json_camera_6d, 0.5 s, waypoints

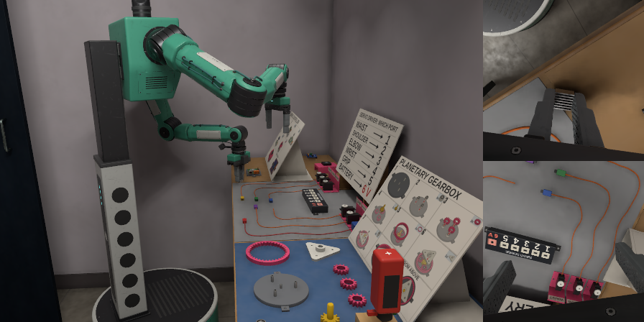R 140 -131 1526, 3 97 26, -47 -22 85, 110. L -9 80 1802, 3 97 25, 66 -21 72, 20. Base. Camera 563, -3 -97 -26
{"right": {"position": [0.140, -0.131, 1.526], "rotation": [-0.881, 0.147, -0.450, -0.472, -0.217, 0.854], "gripper": 0.110}, "left": {"position": [-0.009, 0.080, 1.802], "rotation": [-0.752, -0.144, 0.643, 0.658, -0.208, 0.724], "gripper": 0.020}, "base": [0.000, 0.000, 0.000]}

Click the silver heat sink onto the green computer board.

{"right": {"position": [0.141, -0.131, 1.527], "rotation": [-0.881, 0.147, -0.450, -0.472, -0.216, 0.855], "gripper": 0.110}, "left": {"position": [0.028, 0.023, 1.873], "rotation": [-0.360, -0.227, 0.905, 0.932, -0.117, 0.342], "gripper": 0.000}, "base": [0.000, 0.000, 0.000]}
